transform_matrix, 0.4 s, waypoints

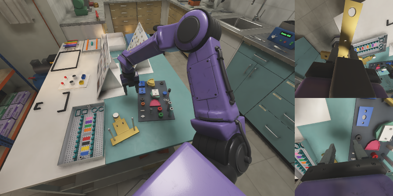R 551 -294 96, 0 1 -100, -38 -92 0, 56. L 521 319 315, 0 0 -100, 51 -86 0, 34. Base. Head -40 49. Camera 111 -50 600, 51 -42 -75, -64 -77 0
right matrix: 0.924 -0.383 -0.005 0.551 -0.383 -0.924 0.006 -0.294 -0.007 -0.004 -1.000 0.096; gripper: 0.056
left matrix: 0.860 0.511 -0.003 0.521 0.511 -0.860 -0.001 0.319 -0.003 -0.001 -1.000 0.315; gripper: 0.034
base: 0.000 0.000 0.000
head: -0.698 0.850

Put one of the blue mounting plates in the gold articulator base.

right matrix: 0.820 -0.573 0.003 0.575 -0.573 -0.820 0.005 -0.390 0.000 -0.006 -1.000 0.080
left matrix: 0.852 0.523 0.001 0.521 0.523 -0.852 0.000 0.318 0.001 0.000 -1.000 0.317; gripper: 0.026
base: 0.000 0.000 -0.001
head: -0.696 0.850
